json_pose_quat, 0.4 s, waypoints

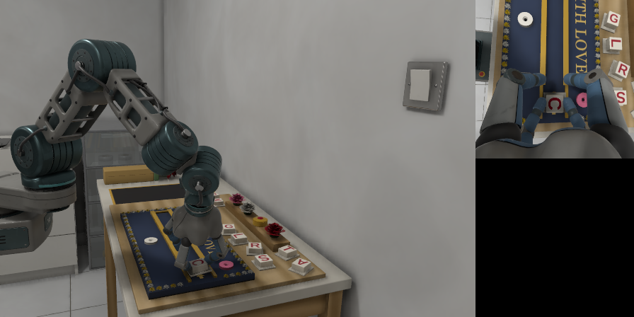R 492 -252 68, 8 49 -87, 77 -59 -26, 52, tips 0 -35 157, 36 0 157, 0 36 157, -36 0 157. Camera 271 -1071 484, 35 91 -22, 93 -36 3
{"arm": {"position": [0.492, -0.252, 0.068], "rotation": [0.213, -0.880, -0.401, -0.141], "gripper": 0.052, "thumb": [0.000, -0.035, 0.157], "index": [0.036, 0.000, 0.157], "middle": [0.000, 0.036, 0.157], "ring": [-0.036, 0.000, 0.157]}}

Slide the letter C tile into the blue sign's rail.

{"arm": {"position": [0.494, -0.252, 0.062], "rotation": [0.228, -0.886, -0.391, -0.102], "gripper": 0.037, "thumb": [0.000, -0.036, 0.157], "index": [0.035, 0.000, 0.158], "middle": [0.000, 0.031, 0.157], "ring": [-0.030, 0.000, 0.157]}}
